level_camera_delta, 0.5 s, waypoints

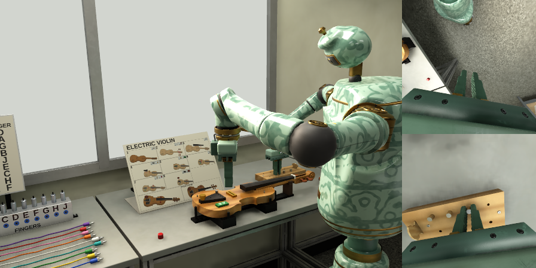R 356 640 1819, 0 100 0, -87 0 -48, 10. L 63 370 991, 1 100 0, -12 0 -99, 13. Base. Camera 684, -1 23 97, 100 3 0

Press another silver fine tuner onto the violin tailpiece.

R499478499500500500490 L500500500 B500500500
